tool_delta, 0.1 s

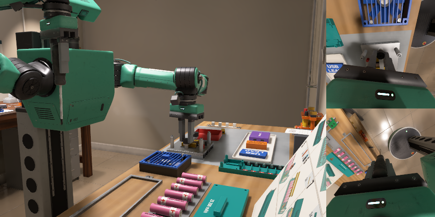R -259 4 710, -1 100 0, -71 -1 70, 29. L 78 248 930, 0 100 0, -79 0 62, 22. Base. Camera 309, 0 15 99, 100 1 0

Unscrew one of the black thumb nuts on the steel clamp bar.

R500500500500500500471 L500501499500500440478 B500500500
